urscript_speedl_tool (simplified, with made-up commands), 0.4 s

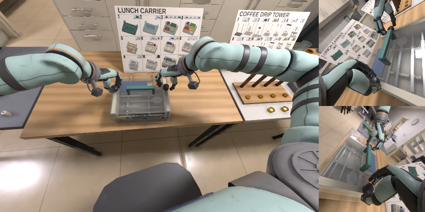R 50 382 319, -1 100 0, -92 0 40, 36, tips 12 15 104, 18 64 105, 3 63 105. L -155 385 301, -1 100 -1, -49 -1 -87, 18, tips 14 -25 104, 18 -55 105, 3 -56 105. Base. Camera 508, 5 86 50, 100 -6 0

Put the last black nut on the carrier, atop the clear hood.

right: speedl(in_tool([0.000, 0.000, 0.000, 0.00, 0.00, 0.00]), a=5)
right: rq_move(142)
right: set_thumb([0.000, 0.000, 0.000])
right: set_index([0.000, 0.000, 0.000])
right: set_middle([0.000, 0.000, 0.000])
left: speedl(in_tool([-0.004, 0.004, 0.001, -0.01, 0.01, 1.95]), a=5)
left: rq_move(244)
left: set_thumb([0.000, 0.000, 0.000])
left: set_index([0.000, 0.000, 0.000])
left: set_middle([0.000, 0.000, 0.000])
set_base([0.000, 0.000, 0.000])
